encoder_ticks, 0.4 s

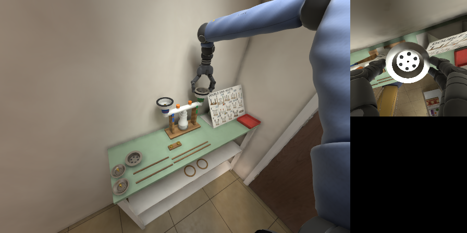R joints 125 28 -133 78 -73 33 -137, 914 -323 339, 2 -2 -100, 0 -100 2, 106, tips 0 -67 177, 15 61 178, -15 62 178. Torso joints 730. Base. Head -8 38. Camera 143 -17 718, 78 -10 -62, -13 -99 0
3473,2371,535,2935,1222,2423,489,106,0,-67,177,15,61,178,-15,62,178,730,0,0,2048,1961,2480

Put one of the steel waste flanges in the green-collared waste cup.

3473,2371,535,2935,1222,2423,489,112,0,-71,176,15,65,178,-15,65,178,730,0,0,2048,1962,2480
